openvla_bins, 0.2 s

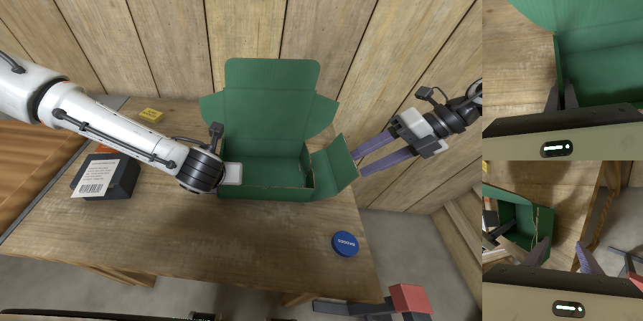R 308 14 522, -57 50 65, 82 41 40, 70. L -57 42 570, 3 11 99, 100 4 -4, 9. Base. Camera 481, 0 -65 -76

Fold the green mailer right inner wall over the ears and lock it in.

98 126 130 128 128 128 139 128 128 128 128 128 128 0 128 128 128
